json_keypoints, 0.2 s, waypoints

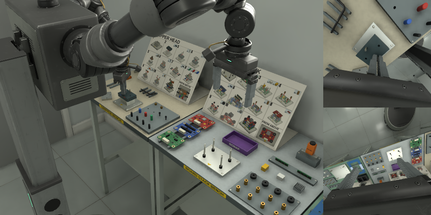R 358 -505 1313, 0 0 -100, 0 100 0, 110. L 417 262 942, 0 0 -100, -80 -60 0, 5. Base. Camera -247 -1032 1774, 48 69 -54, 82 -58 -1
{"right": {"points": [358.4, -505.4, 1432.8, 358.4, -570.4, 1312.8, 358.4, -440.4, 1312.9]}, "left": {"points": [416.7, 261.5, 1062.1, 407.2, 254.3, 942.0, 427.0, 268.9, 942.1]}, "base": [0.0, 0.0, 0.000]}

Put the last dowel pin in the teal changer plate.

{"right": {"points": [358.5, -505.3, 1432.8, 358.5, -570.3, 1312.8, 358.5, -440.3, 1312.8]}, "left": {"points": [416.8, 261.5, 1056.9, 409.2, 255.6, 936.9, 425.3, 267.5, 937.0]}, "base": [0.0, 0.0, 0.001]}
